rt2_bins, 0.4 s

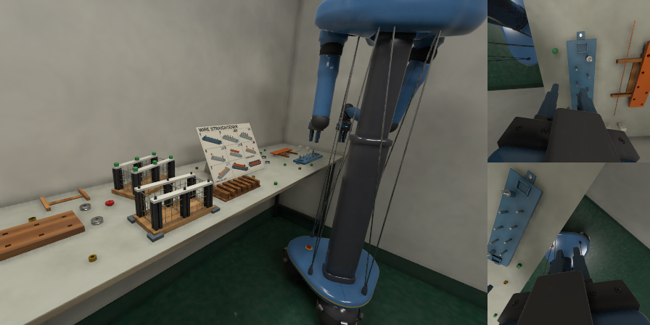R 420 -13 164, 0 0 -100, 25 -97 0, 19. L 330 191 164, 0 1 -100, 71 70 0, 39. Base. Camera -1248 425 439, 94 15 -30, 17 -98 7

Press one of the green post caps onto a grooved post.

0 128 128 128 128 128 128 203 128 128 128 128 128 128 149 153 109 126
